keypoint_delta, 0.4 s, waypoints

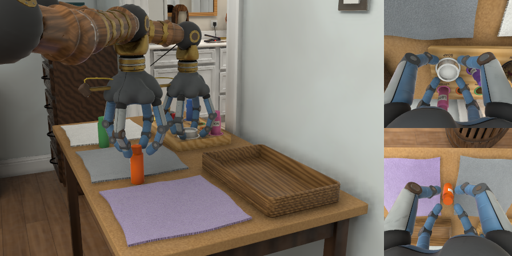R -135 314 961, 0 100 0, 35 0 94, 54, tips 0 -37 179, 37 0 179, 0 37 179, -37 0 179. L -13 359 1254, 0 100 0, -94 0 35, 71, tips 0 45 179, 44 0 179, 0 -45 179, -45 0 179. Base. Camera 408, 0 27 96, 100 0 0

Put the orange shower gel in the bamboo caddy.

R500526500500501500500501500i500500500m500500500r500500500 L500500500504501498496501501t500500500i500500500m500500500r500500500 B500500500
